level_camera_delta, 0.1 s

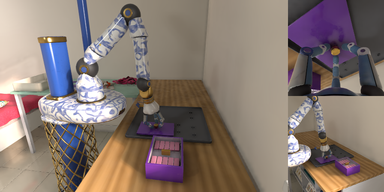R 50 469 879, 23 97 10, 90 -26 35, 36, tips 0 -26 146, 22 13 146, -22 13 146. Base. Camera 509, -1 32 95, 100 4 0

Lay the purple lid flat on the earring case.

R500500500500500500492t500504500i496497500m504498500
